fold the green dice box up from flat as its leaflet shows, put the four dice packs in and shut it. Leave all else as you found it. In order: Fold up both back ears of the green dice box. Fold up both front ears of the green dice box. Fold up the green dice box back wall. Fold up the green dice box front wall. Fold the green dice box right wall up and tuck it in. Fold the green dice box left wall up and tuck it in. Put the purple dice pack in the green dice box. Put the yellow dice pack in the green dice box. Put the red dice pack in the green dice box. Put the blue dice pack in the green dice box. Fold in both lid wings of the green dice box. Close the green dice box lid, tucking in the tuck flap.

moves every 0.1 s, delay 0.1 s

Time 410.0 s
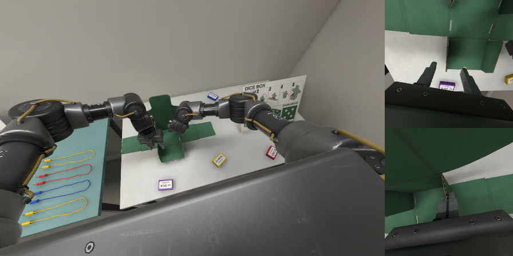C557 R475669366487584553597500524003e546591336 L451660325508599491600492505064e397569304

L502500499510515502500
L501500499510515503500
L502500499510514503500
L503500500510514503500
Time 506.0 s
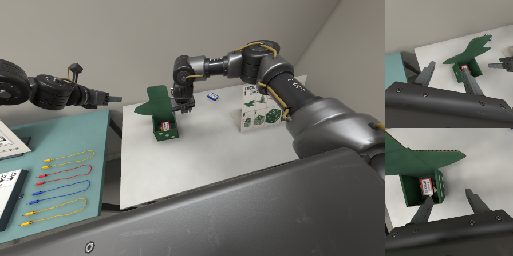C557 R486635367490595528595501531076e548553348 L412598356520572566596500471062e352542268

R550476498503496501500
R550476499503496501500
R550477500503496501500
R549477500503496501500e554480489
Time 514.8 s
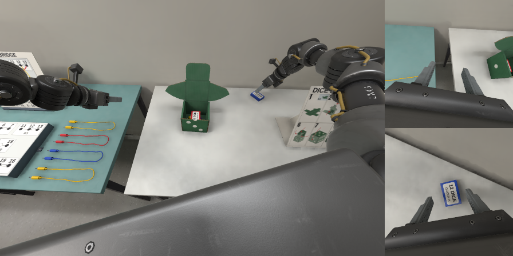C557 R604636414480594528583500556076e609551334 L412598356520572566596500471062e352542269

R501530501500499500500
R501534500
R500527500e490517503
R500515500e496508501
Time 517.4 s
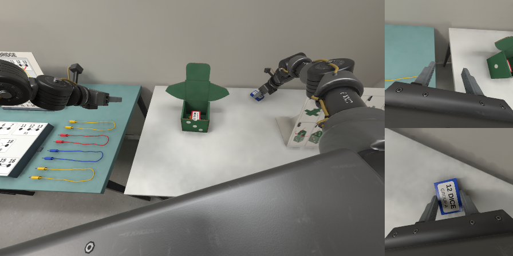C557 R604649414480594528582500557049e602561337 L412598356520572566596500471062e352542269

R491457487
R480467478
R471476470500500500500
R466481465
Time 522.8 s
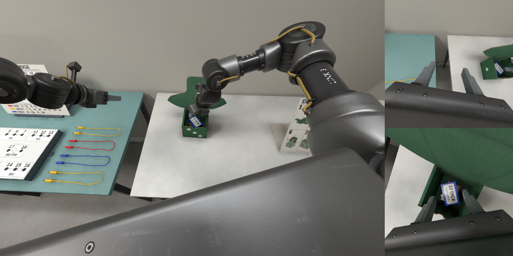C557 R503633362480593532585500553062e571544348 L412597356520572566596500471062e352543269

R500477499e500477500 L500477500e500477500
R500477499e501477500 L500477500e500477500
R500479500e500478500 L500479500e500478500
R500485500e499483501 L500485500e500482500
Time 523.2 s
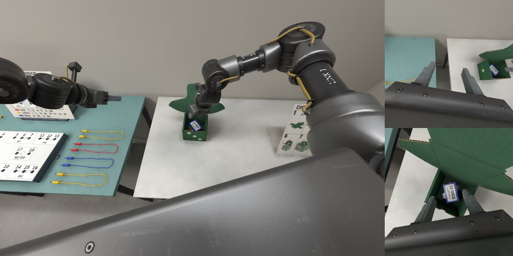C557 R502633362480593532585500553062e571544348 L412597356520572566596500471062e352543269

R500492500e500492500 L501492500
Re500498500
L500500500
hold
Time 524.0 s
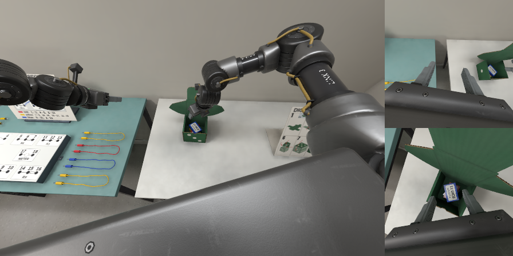C557 R502634362481593532585500553062e571543348 L412598356520572566596500471062e352542269

B493500471
R503500499 L503499500 B490500454
B488501441
L505498500 B486501436
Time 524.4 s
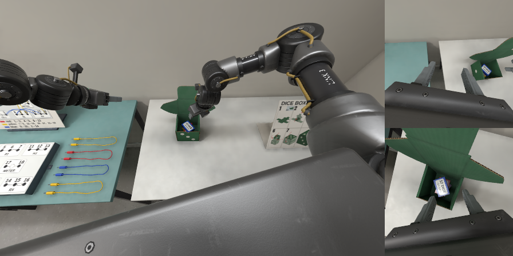C557 R503634362481593532585500552062e569544350 L413598356520572566596500471062e352542266

B486501436
B488501443
B490501454
B493500471
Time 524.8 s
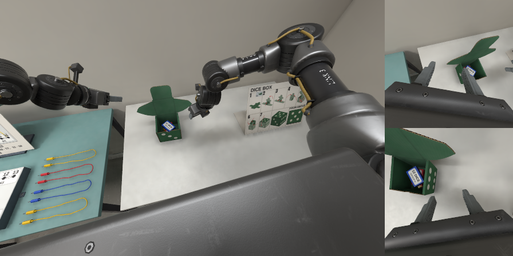C557 R503634362480593532585500553062e568544350 L412598357520572566596500471062e351542267

L497500499 B497500488
R497500501 L497500499
hold
hold
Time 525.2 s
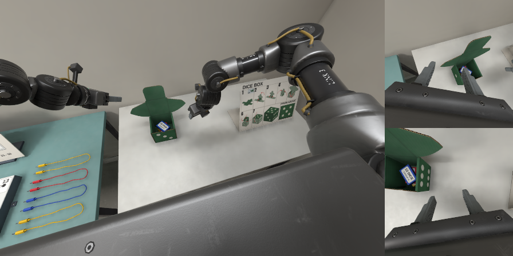C557 R502634362480593532585500553062e571544348 L412598356520572566596500471062e352542269

hold
hold
R500496503501492501468 L501511497498507502468
R497493507502484502500 L499523495495514503500
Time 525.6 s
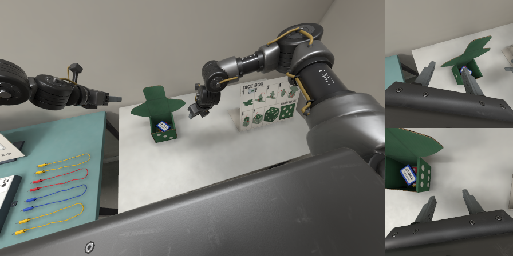C557 R502634362480593531584500554062e571544348 L412598356521572566595501470062e352542269

R496491510502481503500 L498529494493516504500
R496491510502481504500 L498529494493517504500
R497491509502481504500 L500528494494517504500
R497492509502481503500 L500527495494517503500
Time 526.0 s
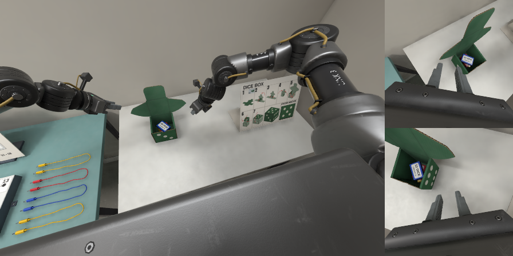C557 R501631366468591527567501574030e579543347 L412610354531579553585502448030e353546269

R496492509502480503500e512496497 L501525498494517503500
R495493510502481503500 L500523502495517502500
R494494511501481504500 L501522507495517502500
R494496513500481504500 L502520511496517501500
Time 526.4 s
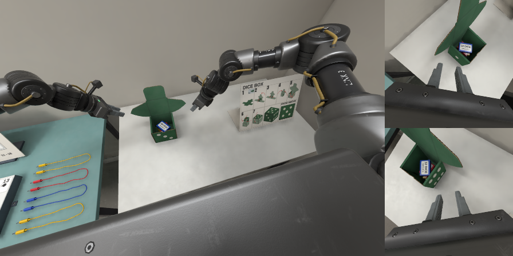C557 R499628370458589519543501590030e584543346 L412621353539584537569500428030e355549273

R493498515500480503500 L504516516497518499500
R491500516500480503500 L505514520497518498500
R489503517499481503500 L506511524497518497500
R487506519498481503500 L506509526498518497500
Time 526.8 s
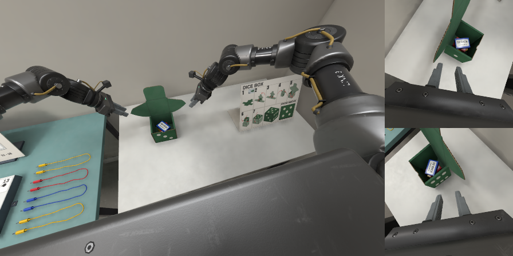C557 R495627376450586505516503599030e583544346 L413628361548585521548495413030e365550285

R486508520497482503500 L506509527498517497500e554496542
R486509521497483503500e458505506 L505508526498515497500e563501542
R486510521497483502500 L502502518500510498500e549507528
R485509522497483503500 L502499508e523506512
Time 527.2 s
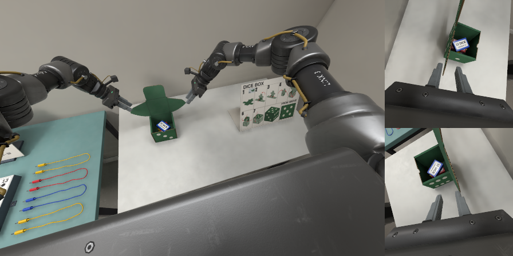C557 R490630384447584488489508599030e569546348 L416630371556583506526490404030e387550302

R487507514498487502500 L499501500500501500500e505501502
R492502506 L498500499500500500500e500499500
hold
hold
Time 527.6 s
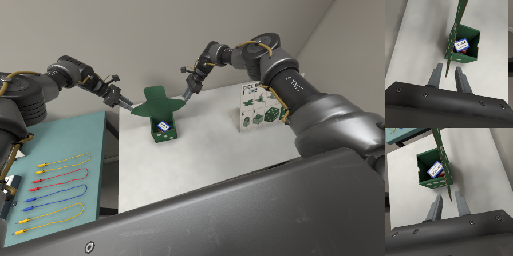C557 R486633390448583477474510596030e551550348 L416631372557582506524490403030e394551305

hold
hold
hold
L498500500
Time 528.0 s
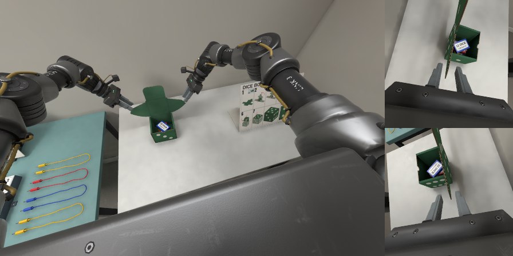C557 R486633390448582478474510596030e550550348 L416631372556583506524490403030e392551305

L499499501
hold
R501500500
hold
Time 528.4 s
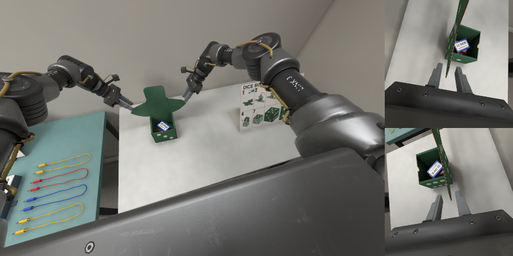C557 R486633390448583478474510596030e550550348 L416631373556582506524490403030e394551306

hold
R492508497 L502509499
R485517495 L506518499
R484521494 L511522500
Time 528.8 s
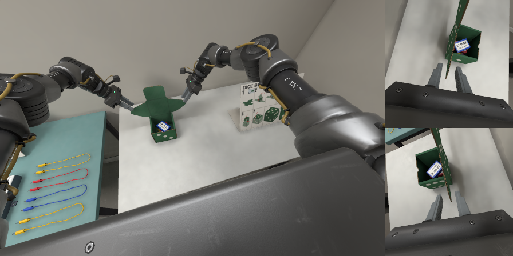C557 R484635389448583478474510596030e549551348 L417633373556582506524490403030e394552306

R488518496 L512520501
R493512497 L509512501501499500500
hold
hold
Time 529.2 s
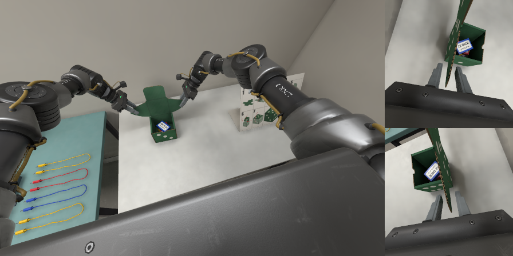C557 R479642387448582478474510596030e544557346 L421640373556582507525491404030e396558306

R500499499500500500470 L500500499500500500470
L500500500
hold
hold
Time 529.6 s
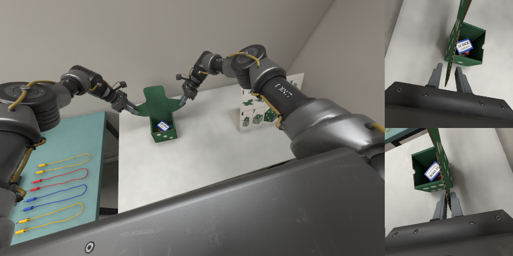C557 R480642387448582478474510596004e544557347 L421640373556582507525491404030e396558306

hold
hold
hold
hold
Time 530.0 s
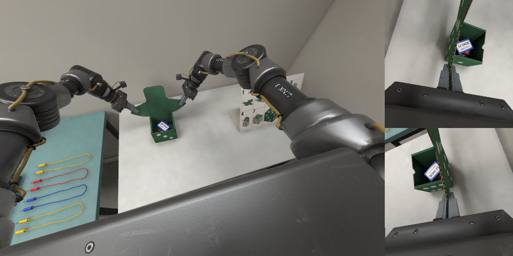C557 R480642387448582478474510596003e544557347 L421640373556582507525491404003e396558306

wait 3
R501500500
L501500500
R502500500
hold
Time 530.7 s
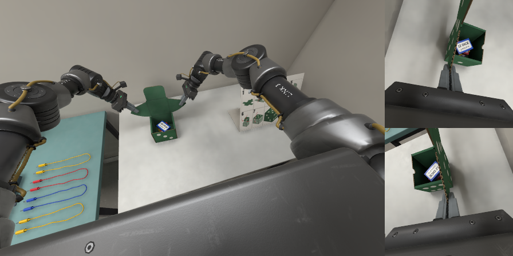C557 R480642387448582478474510596003e544557347 L421640373556582506525491404002e397558306

hold
R502501496503504500500 L501501497502497501500
R503500493505509501500 L502501494505493502500
R503500490506511501500 L503500492506491502500
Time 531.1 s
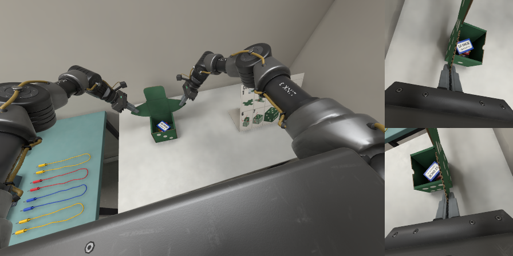C557 R480642387447583482478507597003e547556347 L421640372555583510528493404002e394557305

R502500491506511502500 L503500492506491501500
R501500491503513502500 L503500493504488500500
R501500490501516501500 L504500492502484499500
R500500489500518501500 L505500492501482498500
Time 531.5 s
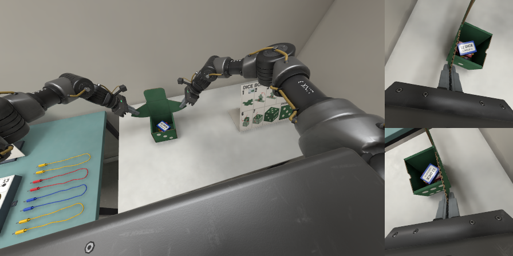C557 R481642383445584498496500600003e562556348 L422640369549584524543500410002e378558295

R500500489499519501500 L506500492501481498500
R499500489499519501500e513504498 L506500492500481498500
R498500489499518501500 L506500493500482498500
R497500490499518501500 L507500493500482499500
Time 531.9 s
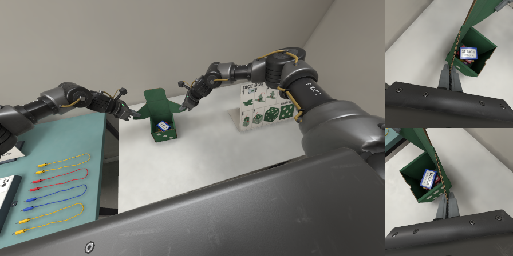C557 R480642378446583513523499597003e570558347 L424640365541583537566500425002e370563287

R496500490500518501500 L507499494501482499500
R495500489500518501500 L507499494501482499500e497506495
R495499490500517501500 L507499495500483499500e500503499
R497500494499510501500 L505499497500489499500
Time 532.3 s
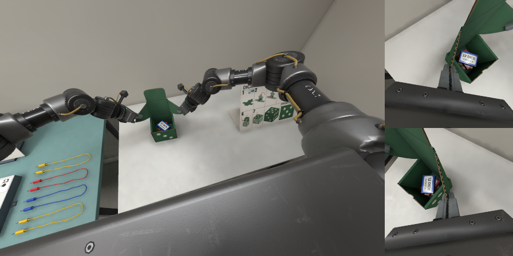C557 R479641374451583528548499587003e571560347 L427640363530583547583501445002e368566284

R499500498
hold
L500500500
R500500499
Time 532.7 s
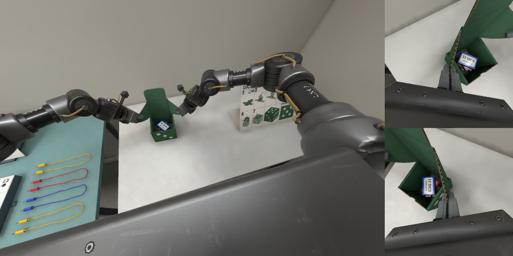C557 R478641373453583530553500585003e570561347 L428640362528583548586500450002e368566284

hold
hold
R500500501 L500500501 B499500500
R499500503 L499500504 B497500500
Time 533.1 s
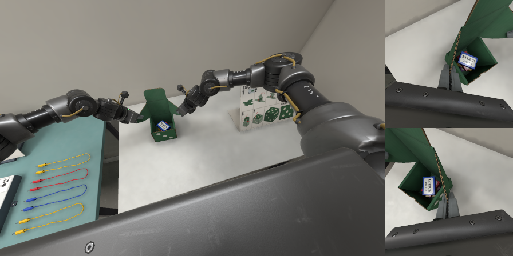C557 R478641373453583530553500585003e569561347 L428640362528583548586500450002e368566284

R498500505 L499499506 B494500500
R498500507500501500500 L498499507 B492500500
R497500509 L498499509 B490500500
R497500511 L497499511 B489500500
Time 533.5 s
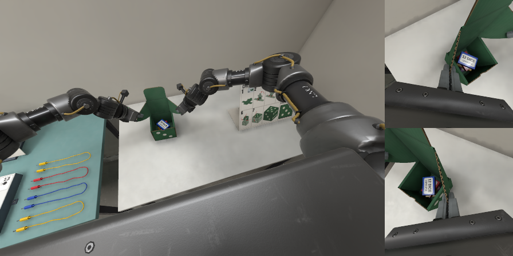C557 R477642376453583530553500585003e568561347 L427640365528583548586500450002e369566286

R497500513 L497499513 B487500499
R496500514 L496499514 B486500500
R496500515 L496499515 B485500500
R496500515e491497501 L496499516 B485500500
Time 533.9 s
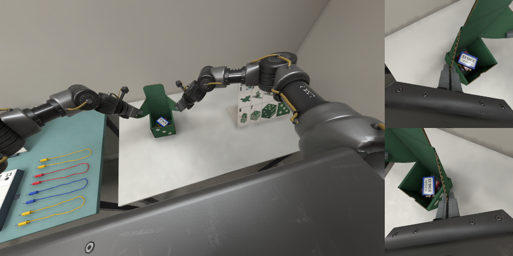C557 R476642381453583530553500585003e566561348 L426640371528583548586500450002e371566289

R496500516e490496501 L496499516 B485500500
R496500516 L496500516 B485500500
R496500515 L496500515 B486500500
R496500513 L496500513 B487500500
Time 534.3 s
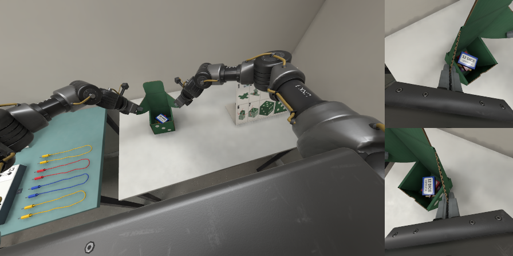C557 R474642388453583530553500585003e561560348 L424640377528583548586500450002e375566292

R497500513 L497499513 B488500500
R497500511 L497499511 B489500500
R498500509 L498500509 B491500500
R498500507 L498500507 B493500500
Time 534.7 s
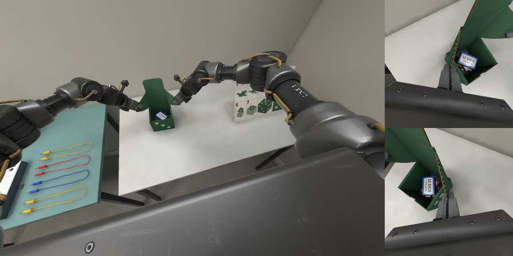C557 R473642393453583530553500585003e558561348 L423640382528583548586500450002e378565295

R499500505 L499500504 B496500500
L499499502
hold
L500500501
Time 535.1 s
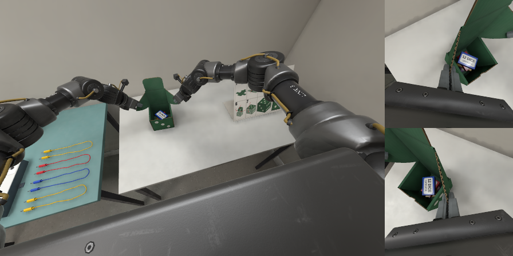C557 R472642394453583530553500585003e556561347 L422640384528583548586500450002e380565295

hold
hold
R498499496500507500500 L504500498500493500500
R495499493500515500500 L508499496500486500528
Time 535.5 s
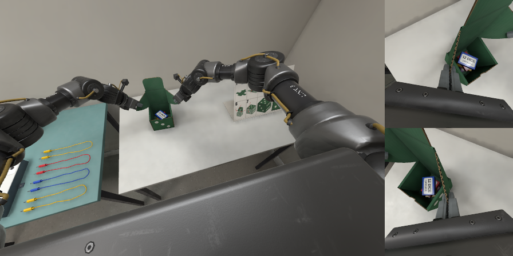C557 R472642394453583530554500584003e557561347 L423640384527583548587500451002e380565295

R493500491500518500500 L515500493500486500500
R492500491500518500500 L520500492500490500500
R491500492500518500500 L519500494
R491500492500518500500 L514500497
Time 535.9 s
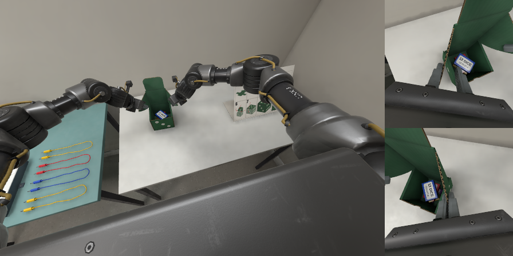C557 R470642391463583542574499567003e553563347 L429640381518583552594501467031e381568295

R490500493500517500500e477502497 L511500498500500499500
R489500493500517500500 L510500499
R489500494500518500500 L510500499
R489500494499518500500 L510500500
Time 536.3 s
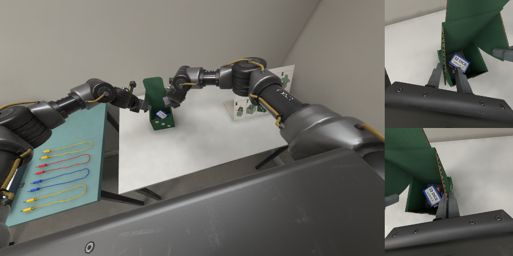C557 R466642388475583551589499545003e544564345 L433640381518583552595500467031e383568296

R489500496499517500500 L510500501
R490500496501516500500 L510500501
R493504495505510502500 L507503498502500499500
R498507494510503503500 L504506495505500499500
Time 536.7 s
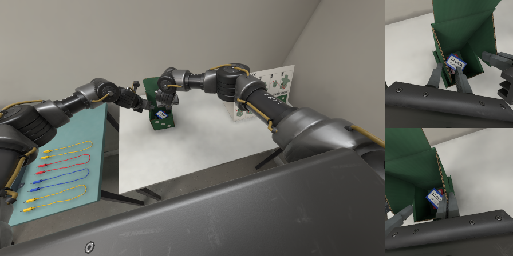C557 R462642387488582556598500521003e531567341 L437640381518583553595500467031e385569297

R501509493513500503500 L502508493506500499500
R501509493513499503500 L502507493506500498500e490509490
R500509494513499503500e509515497 L501508494505501498500
R500509496513499503500 L501508495505501498500
